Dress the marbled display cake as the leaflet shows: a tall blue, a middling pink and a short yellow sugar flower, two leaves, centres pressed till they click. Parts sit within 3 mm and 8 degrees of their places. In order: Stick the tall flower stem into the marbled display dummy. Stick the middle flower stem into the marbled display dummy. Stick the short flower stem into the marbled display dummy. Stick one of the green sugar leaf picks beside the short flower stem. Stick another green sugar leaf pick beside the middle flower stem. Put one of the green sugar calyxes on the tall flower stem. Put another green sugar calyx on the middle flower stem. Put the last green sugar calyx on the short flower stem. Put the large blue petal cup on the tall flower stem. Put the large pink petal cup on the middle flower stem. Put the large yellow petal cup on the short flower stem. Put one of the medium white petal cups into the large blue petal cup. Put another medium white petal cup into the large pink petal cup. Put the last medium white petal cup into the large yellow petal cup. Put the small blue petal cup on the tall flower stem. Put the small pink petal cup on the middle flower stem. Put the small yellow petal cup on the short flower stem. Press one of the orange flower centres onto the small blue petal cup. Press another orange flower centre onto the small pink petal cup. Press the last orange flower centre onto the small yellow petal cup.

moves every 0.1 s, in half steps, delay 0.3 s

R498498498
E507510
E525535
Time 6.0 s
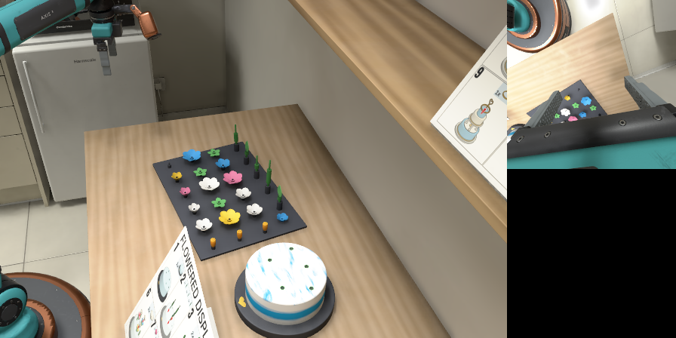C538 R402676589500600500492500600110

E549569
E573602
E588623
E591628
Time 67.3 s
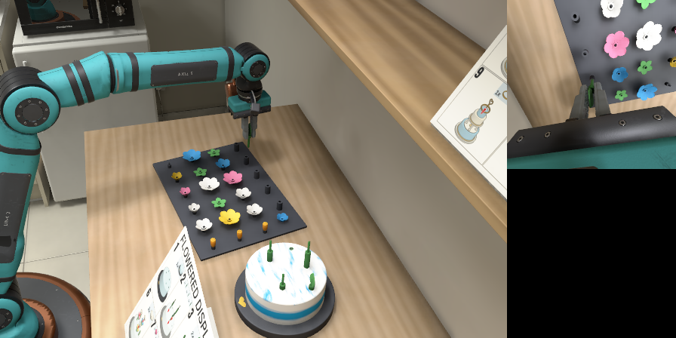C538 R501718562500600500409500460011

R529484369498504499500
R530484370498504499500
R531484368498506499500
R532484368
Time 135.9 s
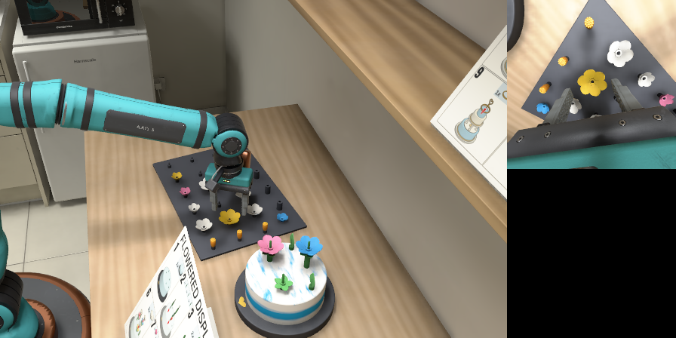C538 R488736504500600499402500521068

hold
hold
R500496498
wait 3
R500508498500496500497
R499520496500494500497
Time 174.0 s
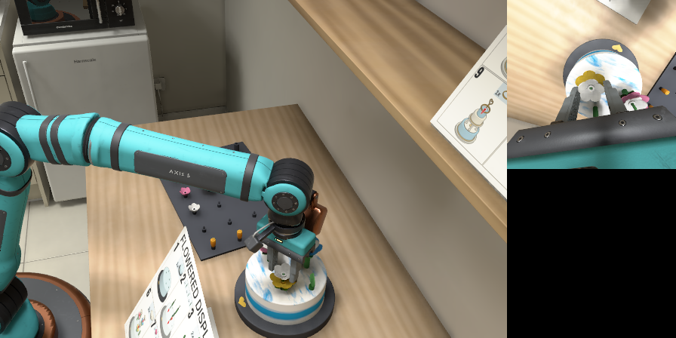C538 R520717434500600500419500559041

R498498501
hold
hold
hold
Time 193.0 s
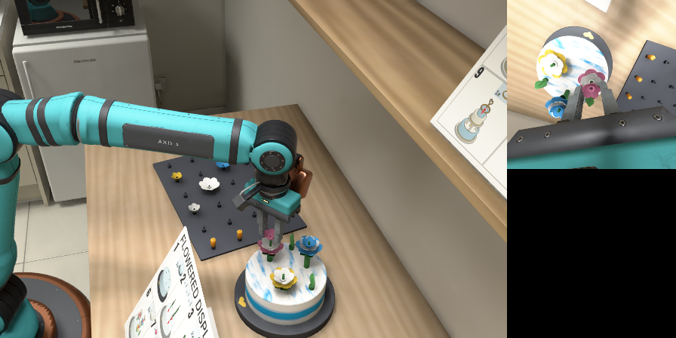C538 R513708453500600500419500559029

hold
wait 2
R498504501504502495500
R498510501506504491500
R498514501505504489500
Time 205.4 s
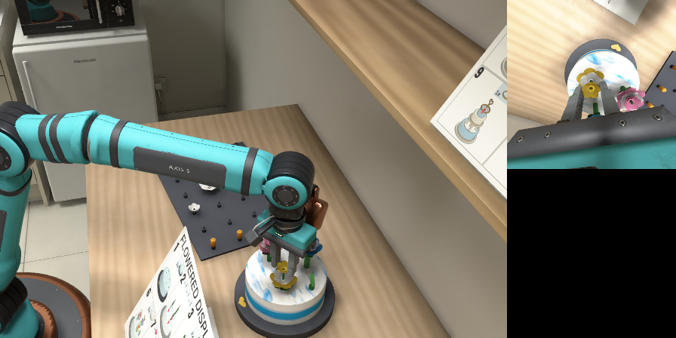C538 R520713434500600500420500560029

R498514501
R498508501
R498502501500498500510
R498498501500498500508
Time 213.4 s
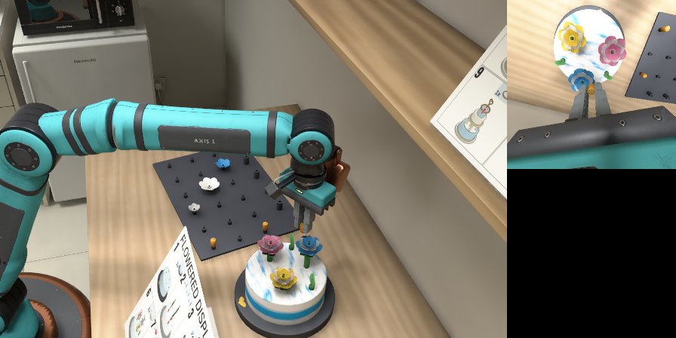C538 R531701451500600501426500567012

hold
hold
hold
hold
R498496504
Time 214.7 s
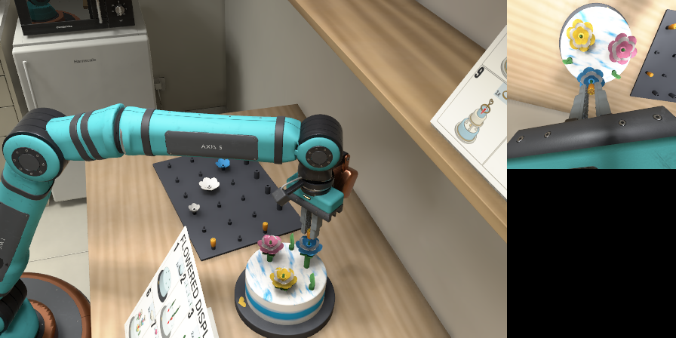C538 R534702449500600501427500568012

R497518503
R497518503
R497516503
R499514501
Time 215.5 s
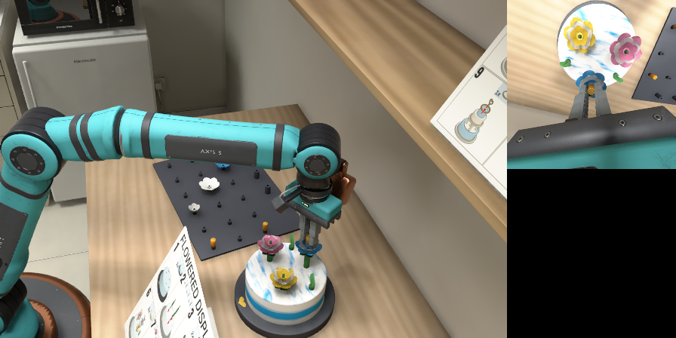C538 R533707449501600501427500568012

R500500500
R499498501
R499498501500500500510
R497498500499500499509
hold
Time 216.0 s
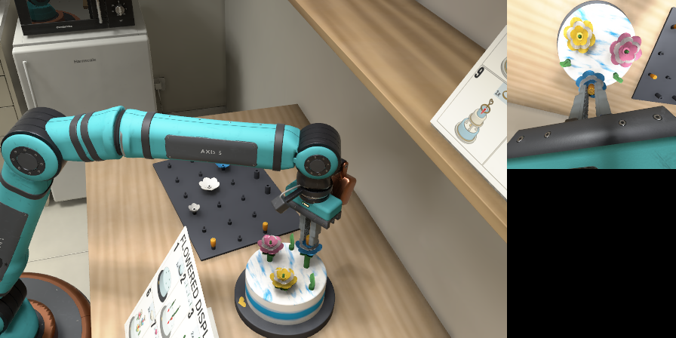C538 R533707449500600501427500568012

hold
R497496503
hold
hold
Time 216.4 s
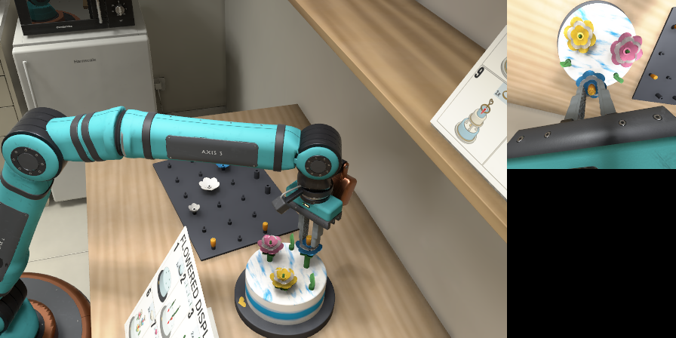C538 R533707449500600500427500568021

R497470503
R497448506500500500507
R489442518
R482460536
R469496564500498500500
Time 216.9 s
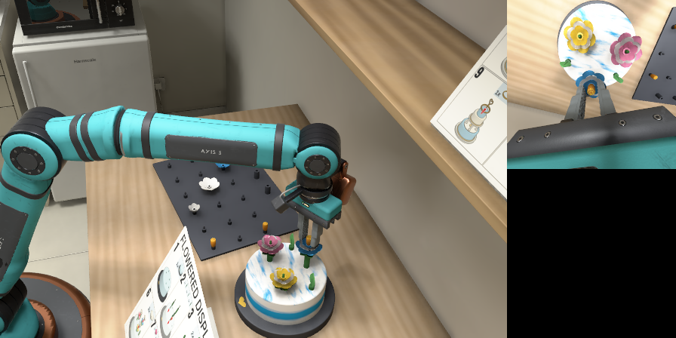C538 R533706449500600500427500568021

R461528585500496500500
R453558597500494500500
R453570602500492500500
R450576603500492500500
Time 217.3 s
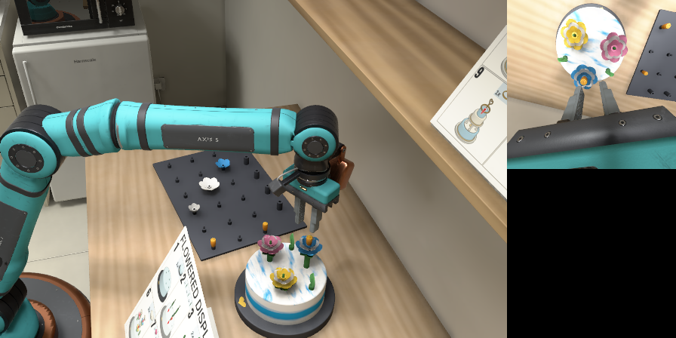C538 R532699453501600500426500568028

R450576604500492500500
R450578605500492500500
R452578602
R453582597501494502500
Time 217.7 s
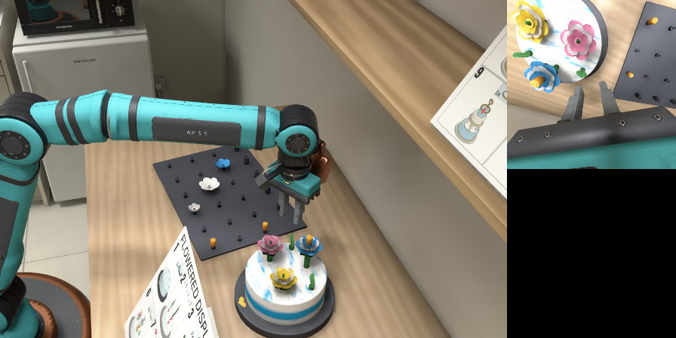C538 R524710471500600500424500565028

R458584589503494500500
R467576569
R478562544502498499500
R488538521
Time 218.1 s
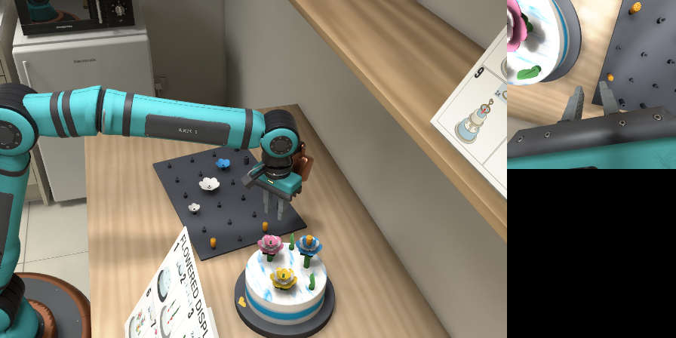C538 R517722486500600499422501562028

R495518506
hold
hold
hold
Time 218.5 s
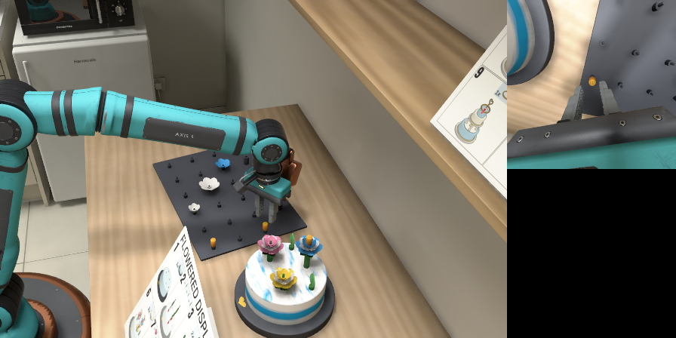C538 R512736497500600500420500560028

hold
hold
R499498498
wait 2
R499506498500500500493
R499516498
R499526498
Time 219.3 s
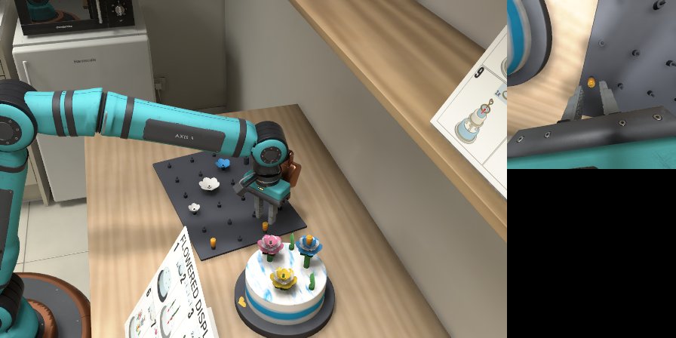C538 R512737497500600500420500560028

R499526498
R499522498
R499516498
hold
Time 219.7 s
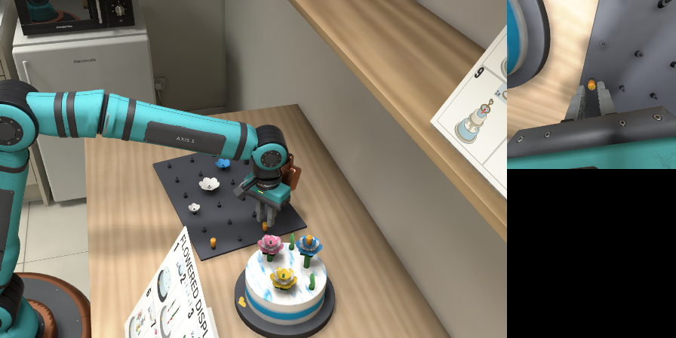C538 R512740497500600500420500560021

hold
R497498500
R497498500500500500493
hold
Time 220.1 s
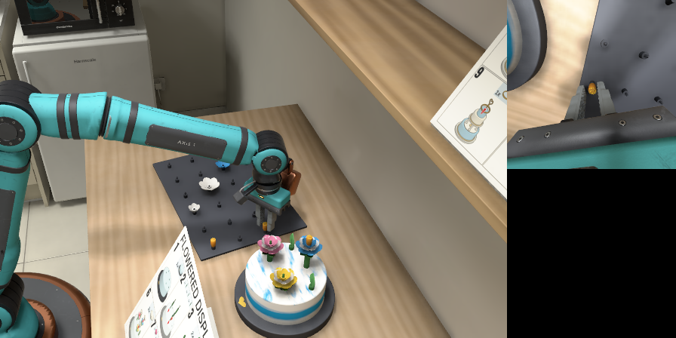C538 R512743497500600500420500560021

R498498501500500500493
R500498500500500500494
hold
R499498498
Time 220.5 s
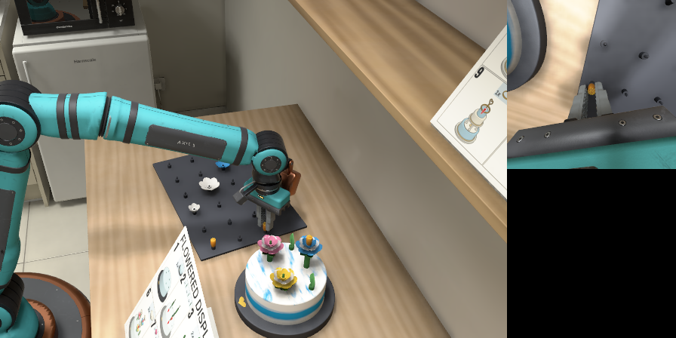C538 R512743497500600500420500560013

R499498498500500500495
R499498498500500500504
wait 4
R499472498
R500444493
R500412473499502498500
R500400450
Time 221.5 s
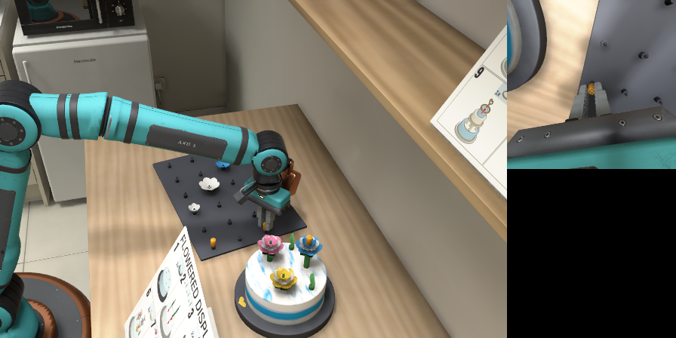C538 R512743497500600500420499560012

R499400426500506500500
R501408409500508500500
R502416398500510500500
R502420393500510500500
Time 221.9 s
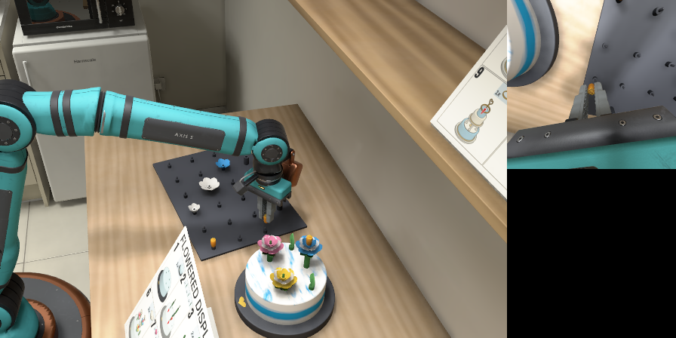C538 R512732493500600500421500561012

R501422391500510500500
R500426392500508500500
R502434395497508500500
R501448405497506500500
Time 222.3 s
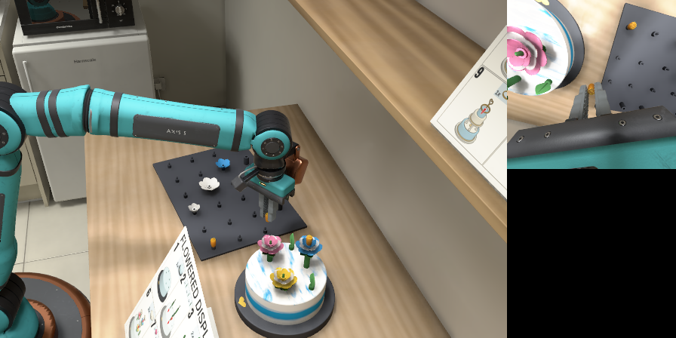C538 R512717477500600501424500565012

R501474426
R499496452
R499506476
hold
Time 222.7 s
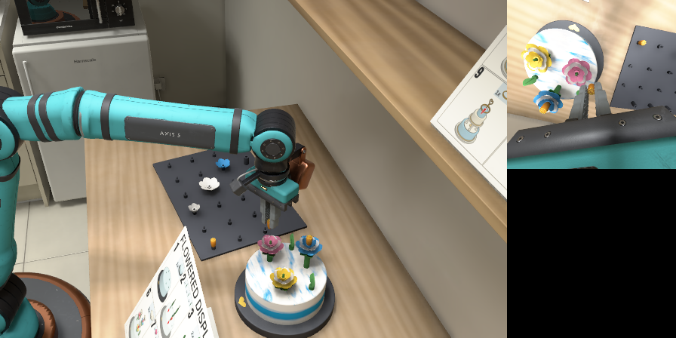C538 R513706460500600500427500568012

hold
hold
hold
hold
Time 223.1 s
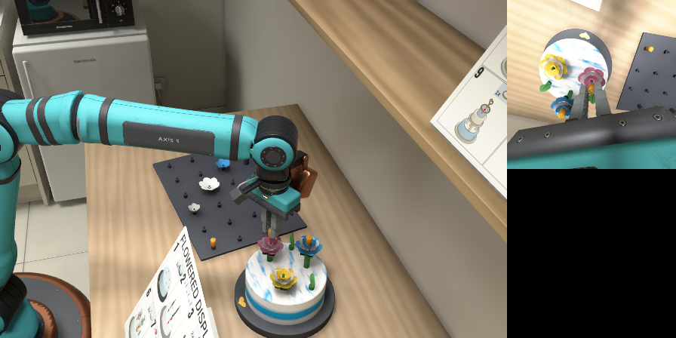C538 R513706453500600500427500569012

R497498503
hold
R497498503
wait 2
R499504501
R499512501
R500518500
R500520500
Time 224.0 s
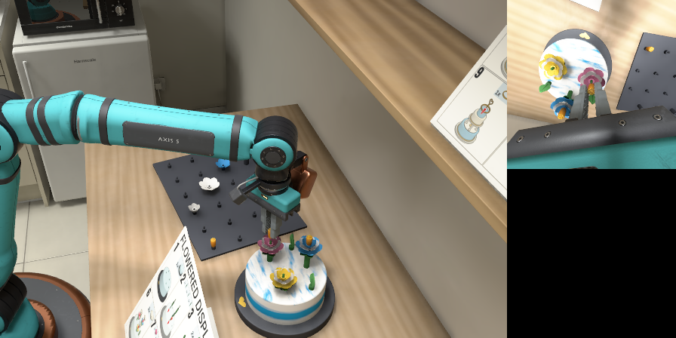C538 R513706453500600500427500569012

R497518500
R497518500
R497516500
R499514501
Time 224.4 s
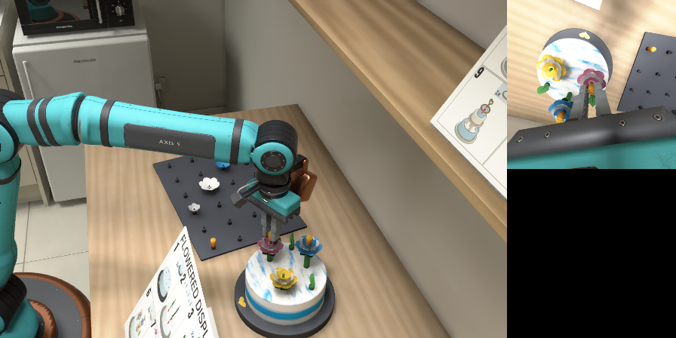C538 R513709453500600500427500569012

R499512501
hold
hold
R499506501
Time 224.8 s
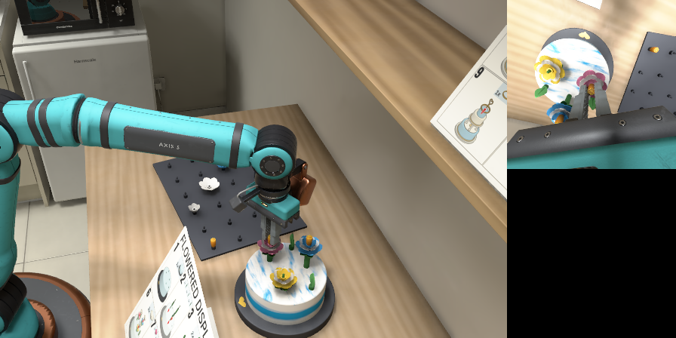C538 R513711453500600500427500569012

R499500501
R499498501
R499498501500500500510
R499498501500500500509
hold
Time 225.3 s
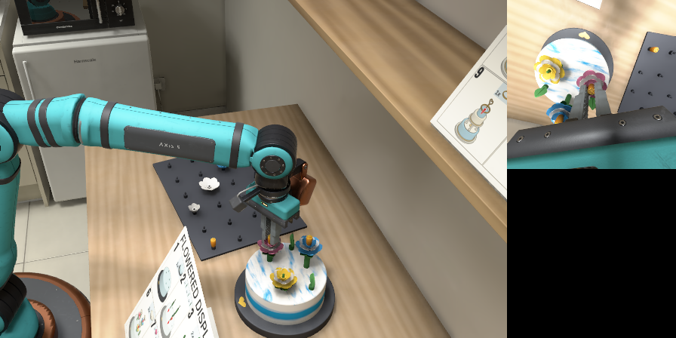C538 R513711453500600500427500569012

hold
hold
R497498500
hold
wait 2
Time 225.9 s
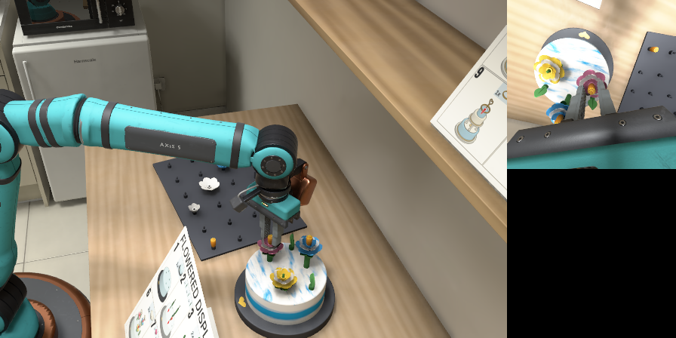C538 R513711453500600500427500569021

R499474501
R497452503500500500507
R488440508
R477450519
R458482534500498500500
R442514546501496499500
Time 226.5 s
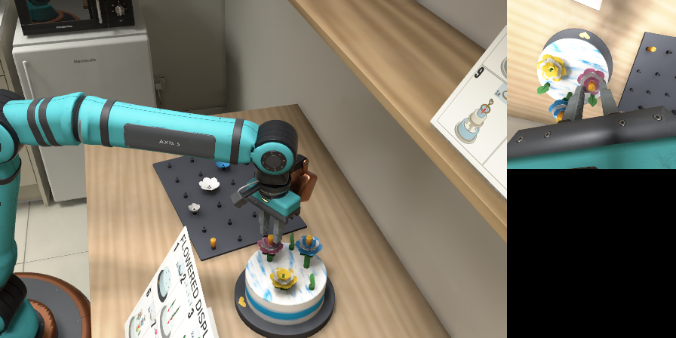C538 R513707454500600500427500569028

R430544557501494499500
R424562562500492500500
R422572566500492500500
R421574565500492500500
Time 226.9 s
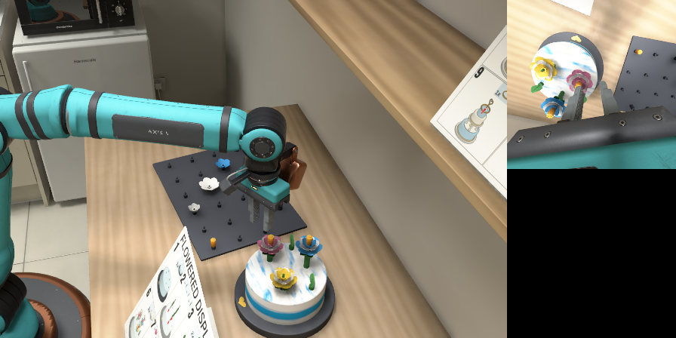C538 R506705459500600500426500568028

R422576565500492500500
R422576563500492500500
R426578561500492500500
R431576555500492500500
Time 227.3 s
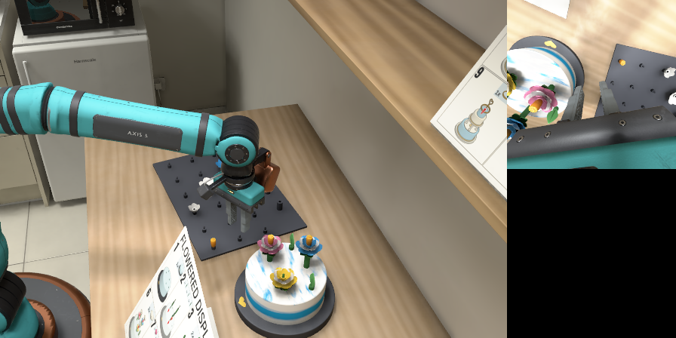C538 R494717470500600500423500564028

R448568541
R465556527
R482534513
hold
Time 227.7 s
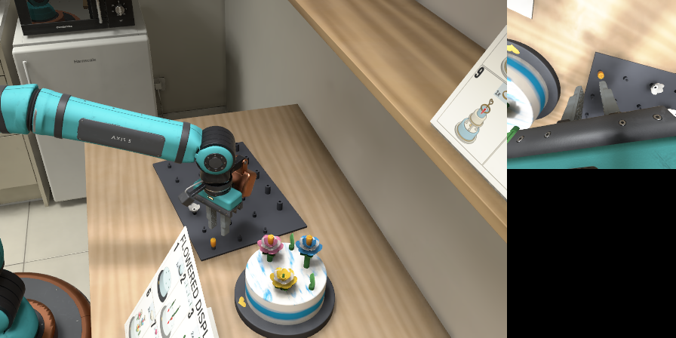C538 R482731480500600499420501560028

hold
R497498500
hold
hold
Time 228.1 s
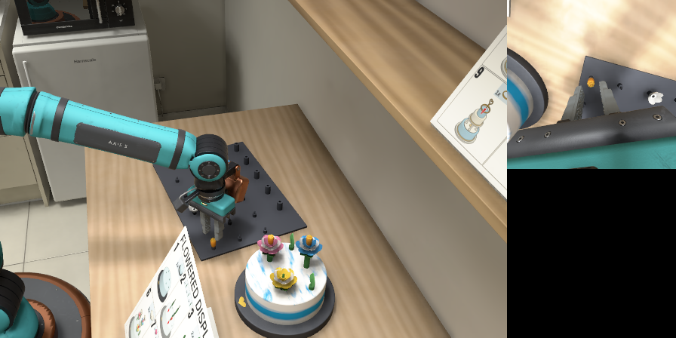C538 R479737482500600500420500560028

hold
hold
R499498498
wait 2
R499508498500500500493
R500518497
R500526497
R500526497
R499522498
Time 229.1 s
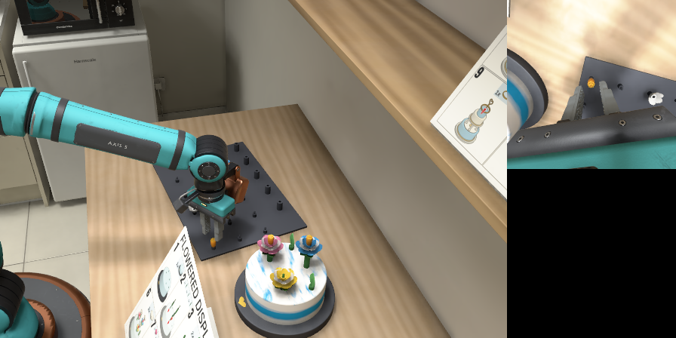C538 R479737482500600500420500560028

R498516501
R498508501
hold
hold
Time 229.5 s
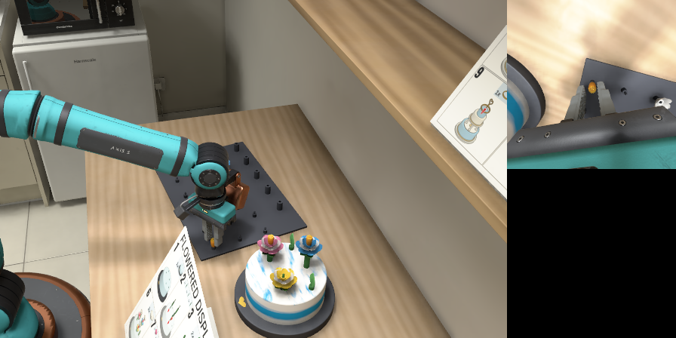C538 R479742482500600500420500560021

R497498500502500499493
hold
R497498500500500500495
hold
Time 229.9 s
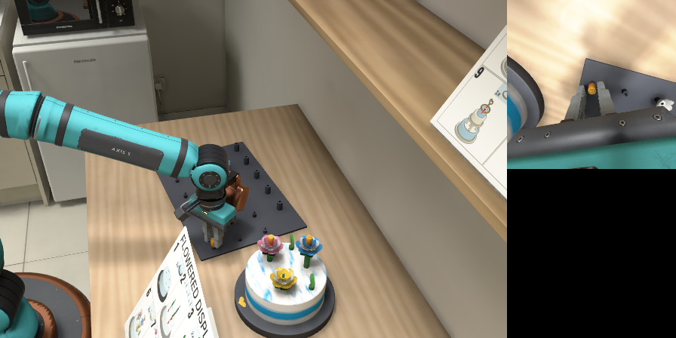C538 R479743482500600500420500560020

R500498500500500500495
hold
hold
R499498498500500500504
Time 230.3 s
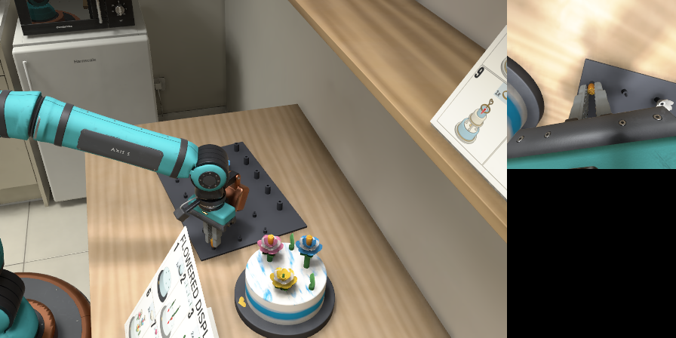C538 R479743482500600500420500560012

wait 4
R499470498
R504438495
R516406478
R532392459500502500500
R550396437500504500500
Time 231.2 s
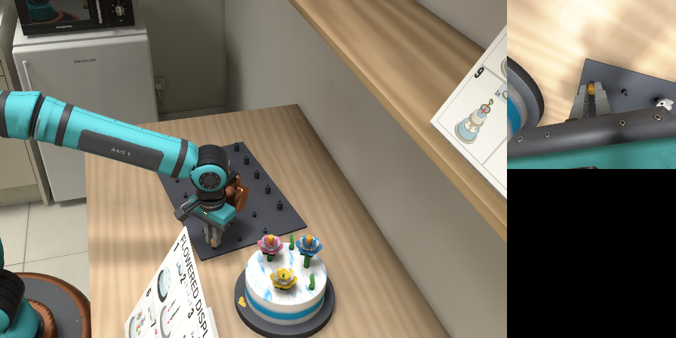C538 R479742482500600500420500560012

R565406423500506500500
R572416413500508500500
R576422408500508500500
R576428406499508498500
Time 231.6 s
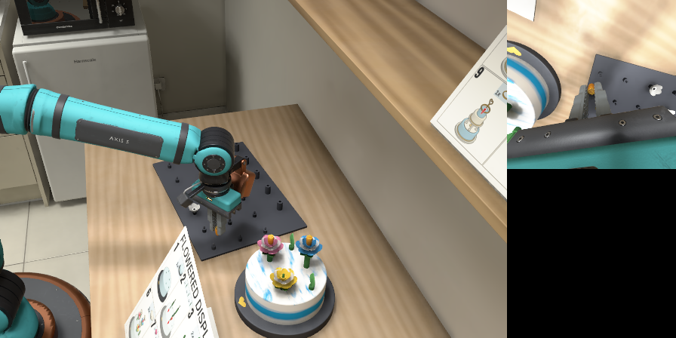C538 R484726476500600500420500561012

R579434404497508500500
R583448399497506500500
R585462396498506501500
R586484395500506500500
